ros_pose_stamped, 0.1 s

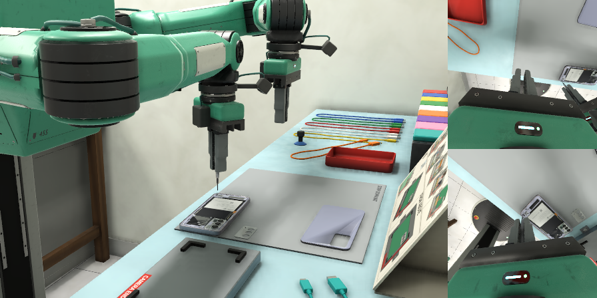R 452 27 67, 0 0 -100, 80 -60 0, 8. L 521 199 132, -1 0 -100, -1 -100 0, 8. Base. Camera 807 -787 337, -38 89 -26, 92 39 0
right_pose: {position: {x: 0.4517, y: 0.0266, z: 0.0675}, orientation: {x: -0.895, y: -0.446, z: 0.000, w: 0.000}}
right_gripper: {position: 0.0084}
left_pose: {position: {x: 0.5206, y: 0.1989, z: 0.1317}, orientation: {x: -1.000, y: 0.006, z: 0.003, w: 0.001}}
left_gripper: {position: 0.0083}
base: {forward: 0.0000, left: 0.0000, turn_left: 0.000}

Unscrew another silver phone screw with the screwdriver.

right_pose: {position: {x: 0.4521, y: 0.0259, z: 0.0679}, orientation: {x: -0.980, y: -0.198, z: -0.002, w: -0.001}}
right_gripper: {position: 0.0000}
left_pose: {position: {x: 0.5204, y: 0.1988, z: 0.1315}, orientation: {x: -1.000, y: 0.006, z: 0.003, w: 0.001}}
left_gripper: {position: 0.0092}
